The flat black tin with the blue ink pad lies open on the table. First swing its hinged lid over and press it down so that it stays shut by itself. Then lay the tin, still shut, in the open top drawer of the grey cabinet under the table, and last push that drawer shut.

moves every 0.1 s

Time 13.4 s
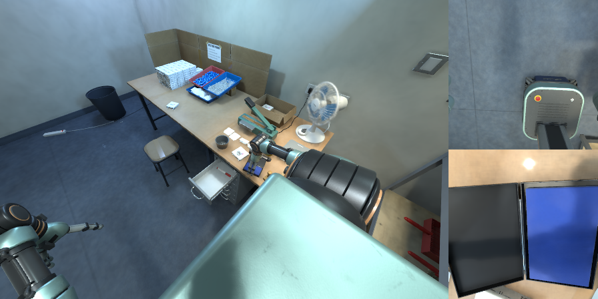C549 R547692388511598519453522415126t500421643i512577644m488576644e582606316 L370652271500600500569500572126t500575645i512426647m488426647e424621219

R497491493511500494500t500508504i500494503
R497492494510500495500t500513505i500490505m500490505
R497493494508500495500
R497494493507500495500t500511504i500491504m500491504
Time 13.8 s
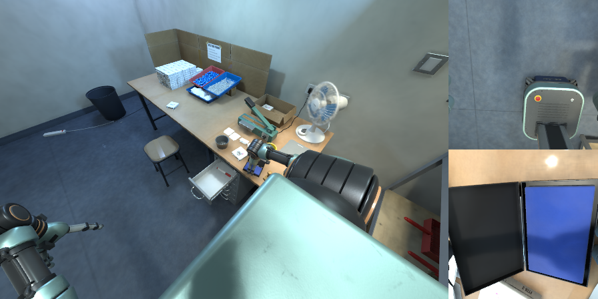C549 R546689386518593532455537419126t500427646i512572647m488572647e585606312 L370652272500600500569500572126t500575645i512426647m488426647e424621220

R497496493507500496500
R498497495507500497500t500508503i500493502m500493502
R498497494506500497500t500501500i500498500m500498500
R498496494506500496500t500498499i500501499m500501499
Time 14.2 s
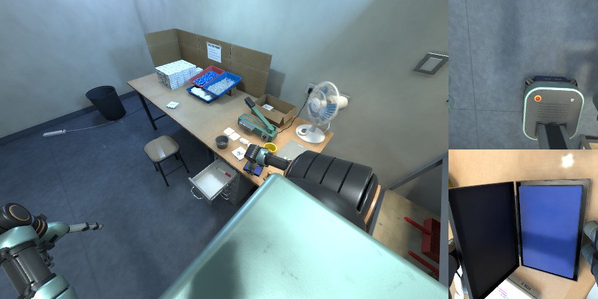C549 R545688384522589541457546422113t500435649i512565649m488565649e586609308 L370652272500600500569500572126t500575645i512426647m488426647e424621219

R497497494506500496500t500498499i500502499
R497497494506500497500t500501499i500500499m500500499
R497498495505500497500t500503500i500497500m500498500
R498498495504500497500
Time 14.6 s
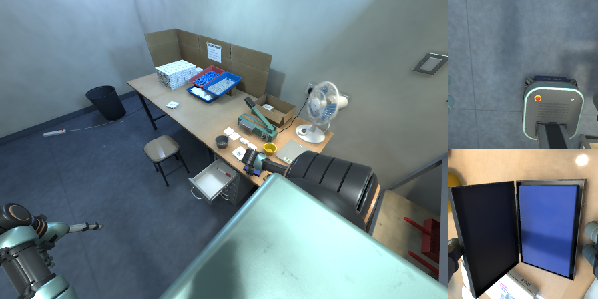C549 R544687383526584547459554426112t500436648i512565649m488565648e584612304 L370652272500600500569500572126t500575645i512426647m488426647e424621219

R498499496t500506500i500495500m500495500
R499500496500500500500t500506500i500495500m500494500
R500501498t500506500i500496500
Rt500505500i500496500m500496500
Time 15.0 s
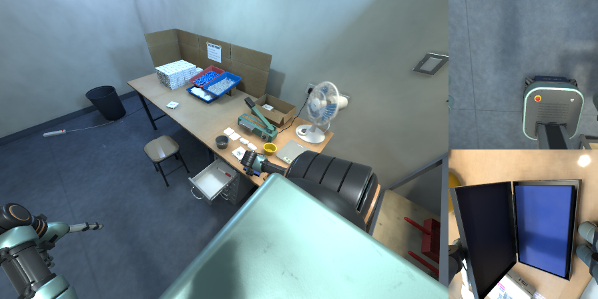C549 R544688382527584548460555427100t500442648i512559649m488559648e584613302 L370652272500600500569500572126t500575645i512426647m488426647e424621219

Rt500504500i500496500m500496500
Rt500504500i500496500m500496500
R500498499t500504499i500496499m500496499
Rt500504499i500496499m500496499
